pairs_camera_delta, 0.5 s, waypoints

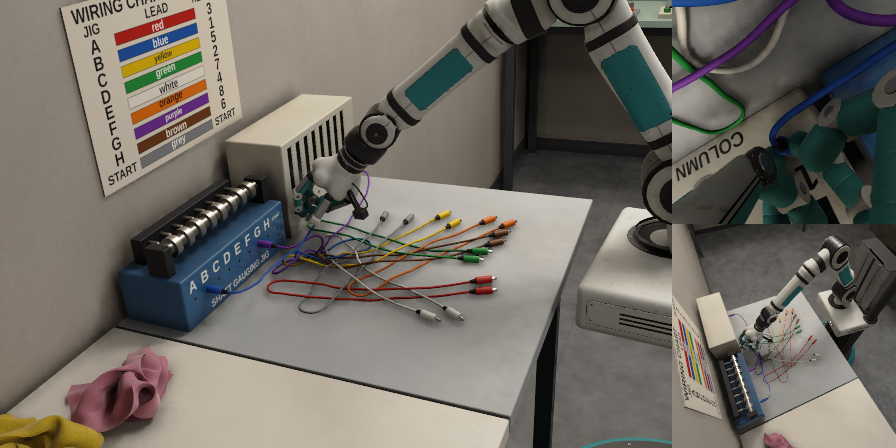R -59 -24 1478, -56 61 55, -75 -66 -3, 18, tips 0 28 100, 26 -8 108, 11 3 140, -11 2 139, -26 -9 108. Camera 666, -8 -90 -43

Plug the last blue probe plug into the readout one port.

position x=+1 y=-1 z=-1 rotation rx=+0.3 ry=-0.2 rz=-0.1 grip=+11 index index_x=+0 index_y=+0 index_z=+0 middle middle_x=+6 middle_y=+11 middle_z=-1 ring ring_x=-5 ring_y=+11 ring_z=-1 little little_x=+0 little_y=+0 little_z=+1
